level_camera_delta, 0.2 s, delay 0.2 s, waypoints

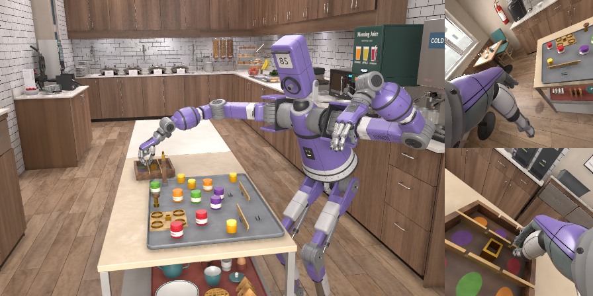R -396 593 1871, -6 100 -3, -97 -6 -25, 0, tips 15 40 124, 24 55 125, 6 56 125, -10 43 56. L 401 332 1229, 0 100 0, 75 0 66, 96, tips 15 12 123, 21 -106 124, 4 -106 125, -13 -107 122. Base. Camera 632, 0 27 96, 100 2 0

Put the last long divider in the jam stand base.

R500500500500500500512t500492500i500507500m500508500r500499501 L500500500 B500500500
